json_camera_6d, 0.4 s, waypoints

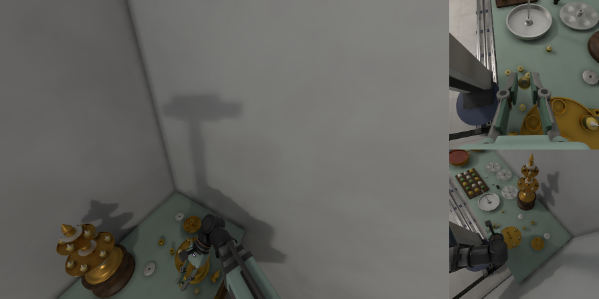R -155 491 554, -49 86 -14, -77 -35 54, 19. Base. Camera 909, 0 -83 -56
{"arm": {"position": [-0.155, 0.491, 0.554], "rotation": [-0.413, -0.374, -0.831, -0.767, -0.349, 0.539], "gripper": 0.019}, "base": [0.000, 0.000, 0.000]}

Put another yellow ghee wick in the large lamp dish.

{"arm": {"position": [-0.122, 0.474, 0.611], "rotation": [-0.485, -0.408, -0.773, -0.658, -0.412, 0.630], "gripper": 0.015}, "base": [0.000, 0.000, 0.000]}
